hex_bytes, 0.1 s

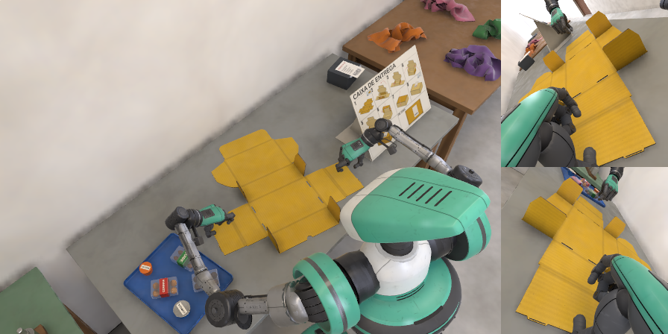R 283 1330 1018, -15 99 -7, -92 -16 -35, 30, tips 16 16 107, 16 78 108, 6 44 74, -10 40 66, -21 39 59. L -196 1330 778, 14 99 8, -83 16 -53, 30, tips 16 -16 107, 16 -78 107, 6 -43 74, -10 -40 66, -22 -39 60. Base. Camera 1378, -6 78 62, 100 7 0

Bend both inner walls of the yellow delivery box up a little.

7EC7BE86280F801800AF68008008008008008008008008008008008008008008007EB83D868800800800B05800800800800800800800800800800800800800800800800800800
